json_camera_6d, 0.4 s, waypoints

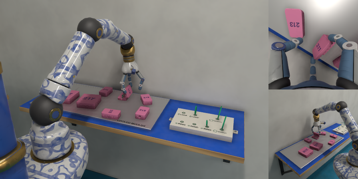R -9 -10 1326, 12 93 35, -95 0 32, 84, tips 0 -41 145, 48 26 147, -48 27 147. Base. Camera 584, 0 -92 -40
{"arm": {"position": [-0.009, -0.010, 1.326], "rotation": [-0.296, 0.368, -0.881, -0.948, -0.001, 0.318], "gripper": 0.084, "thumb": [0.000, -0.041, 0.145], "index": [0.048, 0.026, 0.147], "middle": [-0.048, 0.027, 0.147]}, "base": [0.000, 0.000, 0.000]}

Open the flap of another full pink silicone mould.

{"arm": {"position": [0.018, 0.013, 1.327], "rotation": [-0.295, 0.376, -0.879, -0.954, -0.070, 0.290], "gripper": 0.069, "thumb": [0.000, -0.040, 0.146], "index": [0.044, 0.026, 0.147], "middle": [-0.045, 0.026, 0.147]}, "base": [0.000, 0.000, 0.000]}
